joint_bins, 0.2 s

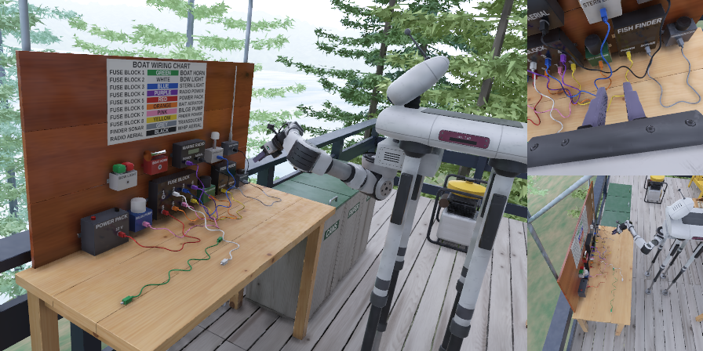R joints -61 108 78 125 110 72 -71, 772 -33 265, 71 -1 -71, -2 -100 0, 26. Torso joints 613. Base. Camera -51 1485 732, 44 -85 -30, -87 -49 11

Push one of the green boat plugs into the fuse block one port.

125 122 123 138 130 136 125 60 128 128 128 128
